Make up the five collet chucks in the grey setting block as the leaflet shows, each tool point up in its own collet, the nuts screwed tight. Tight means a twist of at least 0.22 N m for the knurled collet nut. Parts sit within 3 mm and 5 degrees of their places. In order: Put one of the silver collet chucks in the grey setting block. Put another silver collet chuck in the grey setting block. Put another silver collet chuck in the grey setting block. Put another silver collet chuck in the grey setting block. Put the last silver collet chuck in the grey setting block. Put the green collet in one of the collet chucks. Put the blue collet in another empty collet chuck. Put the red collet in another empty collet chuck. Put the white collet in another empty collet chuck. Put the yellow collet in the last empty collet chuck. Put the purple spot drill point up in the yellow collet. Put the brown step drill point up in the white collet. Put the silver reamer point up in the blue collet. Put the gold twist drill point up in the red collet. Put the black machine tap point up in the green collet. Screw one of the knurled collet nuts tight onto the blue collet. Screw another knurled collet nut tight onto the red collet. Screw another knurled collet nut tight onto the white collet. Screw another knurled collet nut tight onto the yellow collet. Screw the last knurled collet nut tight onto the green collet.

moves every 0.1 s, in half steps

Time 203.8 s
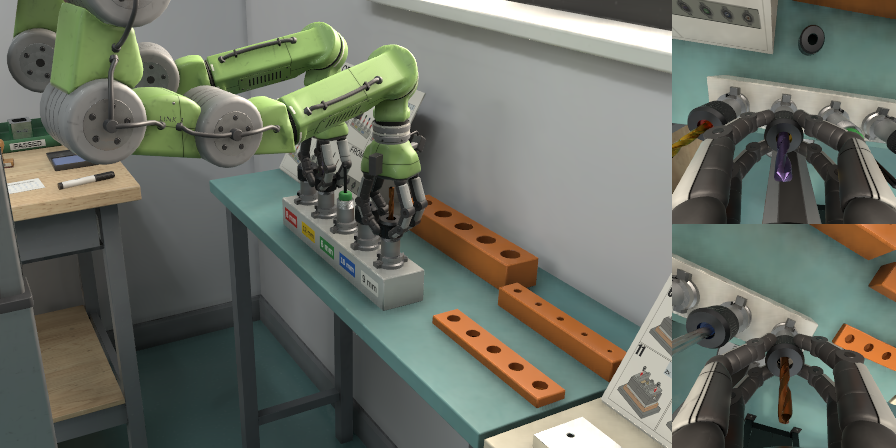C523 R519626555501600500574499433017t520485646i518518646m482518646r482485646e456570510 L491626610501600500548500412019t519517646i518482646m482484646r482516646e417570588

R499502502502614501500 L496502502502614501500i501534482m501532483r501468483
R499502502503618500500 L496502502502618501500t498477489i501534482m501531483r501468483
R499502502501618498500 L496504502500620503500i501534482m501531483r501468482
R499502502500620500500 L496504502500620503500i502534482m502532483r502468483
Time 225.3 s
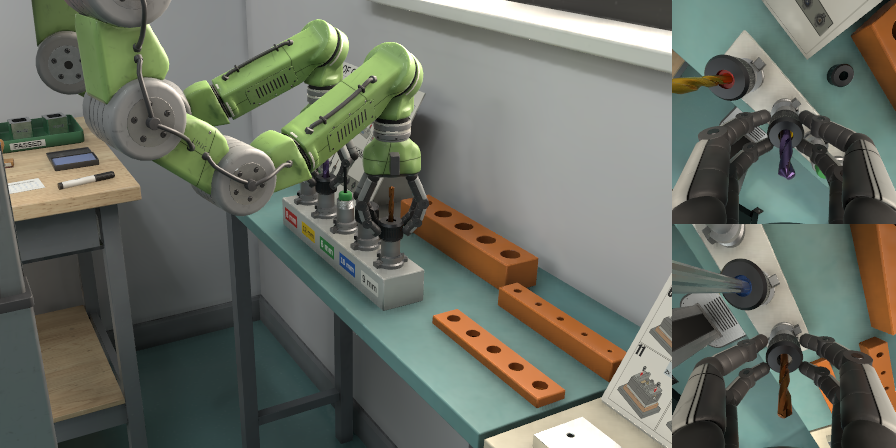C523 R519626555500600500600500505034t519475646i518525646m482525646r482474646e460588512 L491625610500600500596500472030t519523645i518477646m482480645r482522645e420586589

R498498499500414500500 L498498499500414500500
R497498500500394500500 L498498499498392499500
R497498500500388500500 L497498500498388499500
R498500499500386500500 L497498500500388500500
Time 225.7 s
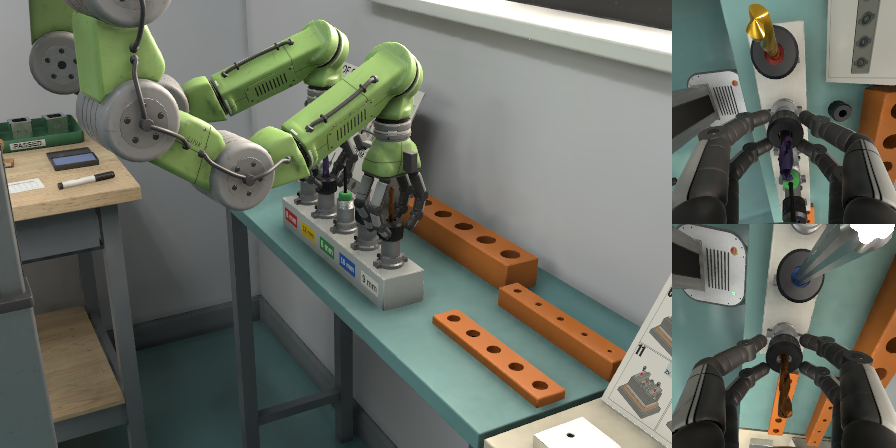C523 R519626555500600500572500570035t519474646i518525646m482526646r482474646e459586512 L491625610500600500591500542030t519523645i518477646m482480646r482522646e419582589

R498498499500388500500 L498498499500388500500
R497498498500388500500 L498498499500388500500m500501500
R497498500500388500500 L497500500500388500500r500499500
R497500500498388499500 L497498500500388500500
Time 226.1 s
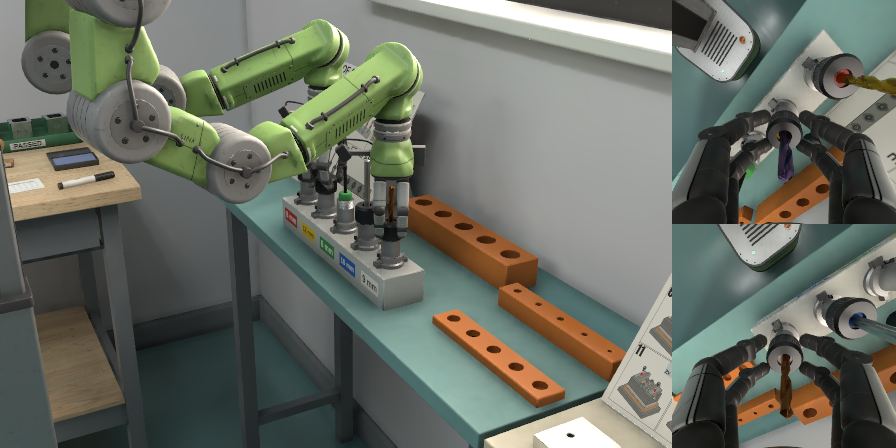C523 R519626555500600500496500600035t519474646i518525646m482526646r482474646e459583511 L491625610500600500530500595030t519523645i518477646m482479646r482522646e418578589

R497498500498388499500 L497498500500388500500e500492500
R498498499500388500500 L497498500498388499500m500503499
R498498499500388500500 L498500499498388499500
R498500499500388500500 L497500500500388500500m500504499
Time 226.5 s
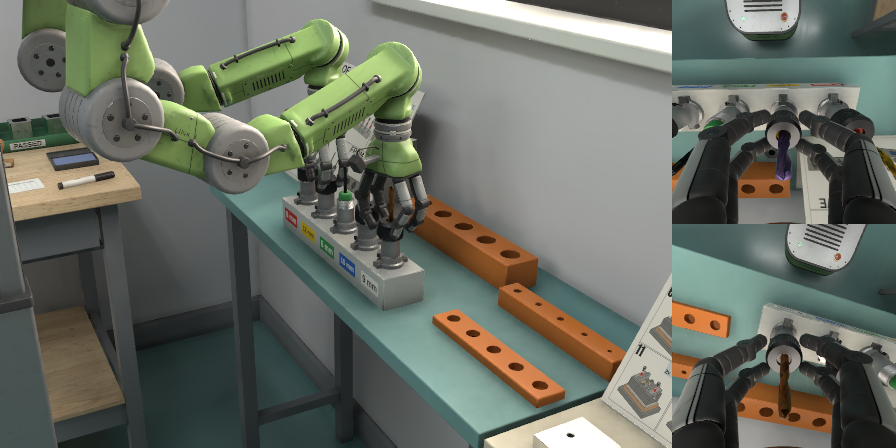C523 R519626555500600500424500565035t519474646i518525646m482526646r482474646e458579510 L491625610500600500450500586030t519523645i518477646m482478646r482522646e418576589

R497498500500388500500 L497498500500388500500
R497498500500388500500 L497498500500388500500m500504499
R498498499501388498500 L496498499500388500500
R498496499501388498500 L496498499500388500500m500504499
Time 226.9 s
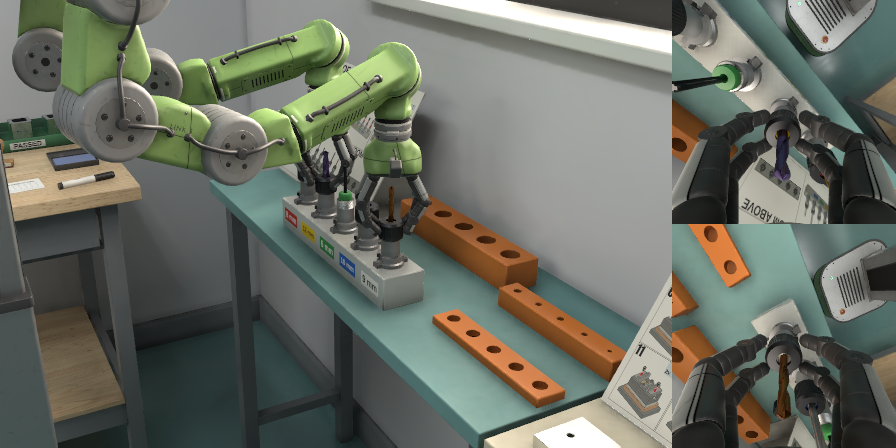C523 R519626555500600500401500487035t519474646i518525646m482526646r482474646e457576510 L491625610500600500402500521030t519523645i518477646m482479646r482522646e417571588

R497498498498388499500 L498498499498388499500
R497498500498388499500 L496500499498388499500m500505499
R497498500500388500500t500502500i500498500m500498500r500502500 L496498499500388500500t499501502i500499501m500500501r500499501
R497498498500388500500t500504500i500496500m500496500r500504500e502492501 L498498499500386500500t499498502m500498501r500497501e500488500
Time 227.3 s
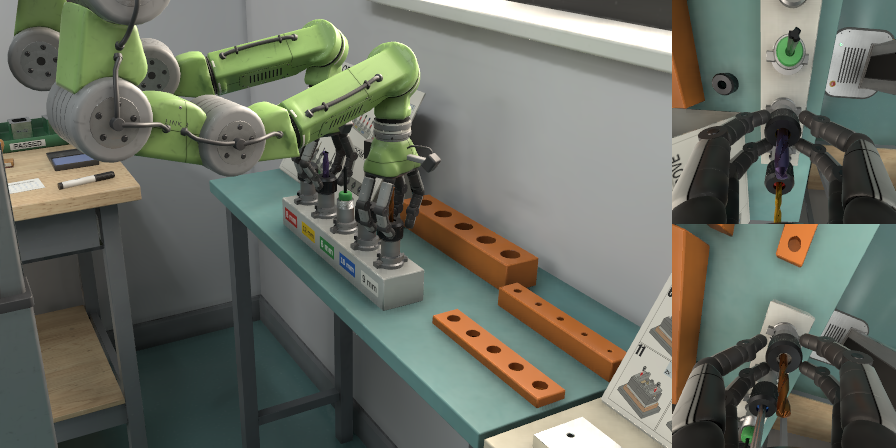C523 R519625555500600500443500418035t519474646i518525646m482525646r482475646e457573510 L491625610500600500418500442031t519524645i518477646m482480646r482522646e417567588

R497498498500388500500r500504500 L498498499501386498500i500499500
R498498499500388500500t500504500i500496500m500496500r500504500 L498498499501388498500t500495500r500496500e500498500
R498498499500396500500t500504500i500496500m500496500r500504500 L498498499500396500500t500494500m500499500r500495500
R498500499501434498500i500501500m500496500r500504500 L498498499500434500500t500499500r500495500
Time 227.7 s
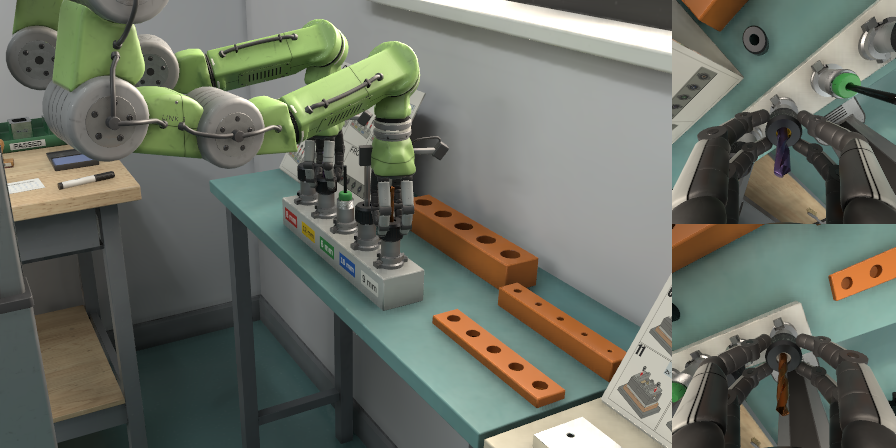C523 R519625555500600500511500401027t519479646i518521646m482521646r482479646e457570510 L491625610500600500477500403030t518522647i518476646m482479647r482518647e417566588

Rt499498500m500496500r500504500 Lt500497499i500501500m500502500r500499500
R497498500500496500500t499500500i500499500m500499500r500501500 Lt500488495i500515496m500515495r500487495
Rt500510496i500485495m500487495r500513495 Lt500479491i500528489m500528488r500475487
Rt500519493i500474490m500477490r500523490 Lt500474487i500535483m500532483r500468481
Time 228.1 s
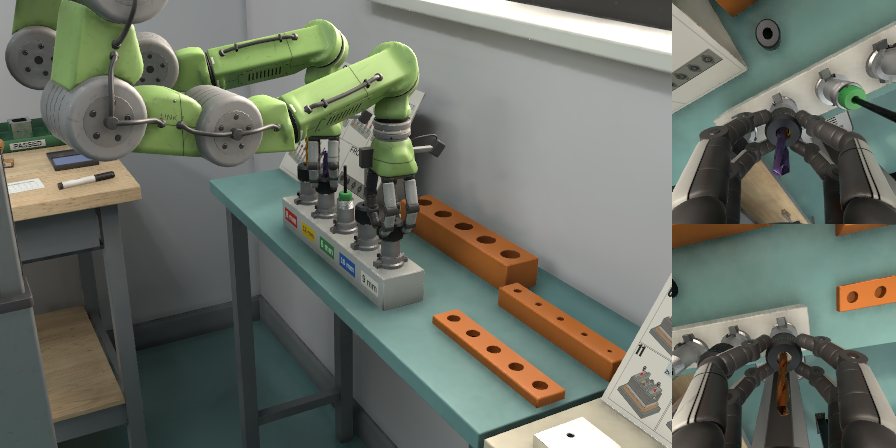C523 R519625555500600500531500405024t518480646i518520646m482519646r482482646e457570510 L491625610500600500497500400025t519519646i518479646m482485645r482514646e417565588

Rt500518493m500476489r500523489 Lt500478490i500529487m500524488r500474486
Lt499483493i500523490m500518492r500480490
Rt500517493i500476490m500476489r500522490 L498496499500506500500t499479491i500528487m500522489r500476487
Ri500475489r500523490 L498498499500544500500t499483493i500524490m500517492r500481491
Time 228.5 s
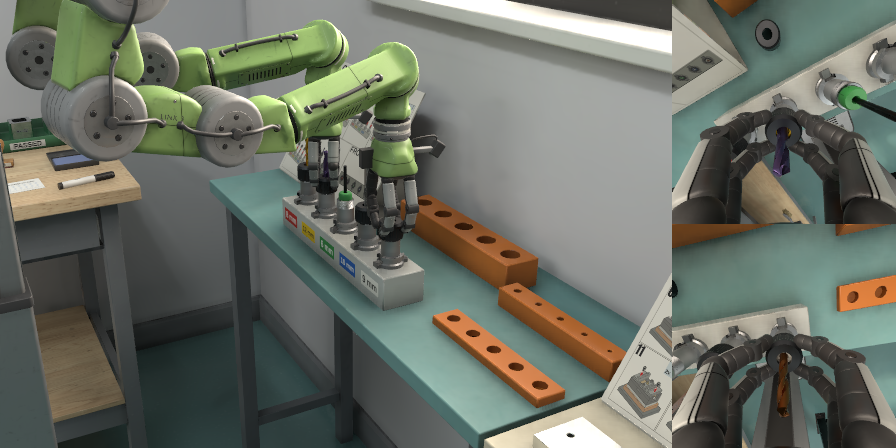C523 R519626555500600500531500405020t519482646i518518645m482517646r482484645e456570509 L491625610500600500495500400024t519518646i518479646m482486645r482513645e417565588

R498498499500508500500t500518493m500475489 L498498499500584500500e502520501
R498498499500546500500t499518492i500474488m500475488r500524489e502490501 L498498499500604500500t499482492i500525489m500519491r500479490
R498498499500586500500t499519492i500472487m500473487r500526488 L498498499500610500500t499479491i500529487m500522490r500476488
R500498500500604500500t499522490i500469485m500470485r500529485e503496502 L498500499500610500500t499477489i500532484m500526487r500473485e504518501
